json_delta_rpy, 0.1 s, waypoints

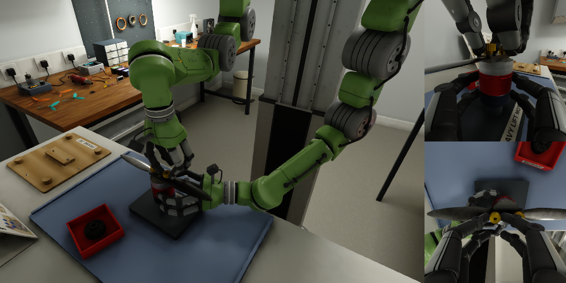R 452 -130 159, -8 0 -100, 4 -100 0, 17, tips 19 -16 146, 18 17 147, -18 17 146, -18 -17 146. L 466 -146 85, 51 -86 0, -86 -51 0, 49, tips 18 32 146, 18 -33 146, -18 -34 146, -18 33 146. Base. Camera 784 212 549, -69 -46 -56, -56 83 0

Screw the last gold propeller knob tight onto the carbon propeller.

{"right": {"position": {"x": 0.1, "y": 0.2, "z": 0.3}, "rotation": {"roll": 0.0, "pitch": 0.1, "yaw": -2.0}, "grip": 0.02, "thumb": {"thumb_x": -0.1, "thumb_y": -0.2, "thumb_z": 0.1}, "index": {"index_x": 0.0, "index_y": -0.4, "index_z": -0.4}, "middle": {"middle_x": 0.0, "middle_y": -1.9, "middle_z": 0.0}, "ring": {"ring_x": 0.0, "ring_y": 3.1, "ring_z": 0.0}}, "left": {"position": {"x": 0.2, "y": 0.5, "z": -0.4}, "rotation": {"roll": 0.2, "pitch": -0.4, "yaw": 0.0}, "grip": 0.28, "thumb": {"thumb_x": 0.0, "thumb_y": -33.6, "thumb_z": -13.3}, "index": {"index_x": -1.0, "index_y": 47.0, "index_z": -22.0}, "middle": {"middle_x": -1.0, "middle_y": 47.0, "middle_z": -22.0}, "ring": {"ring_x": 0.0, "ring_y": -46.1, "ring_z": -19.2}}, "base": {"forward": 0.4, "left": 0.8, "turn_left": 0.0}}
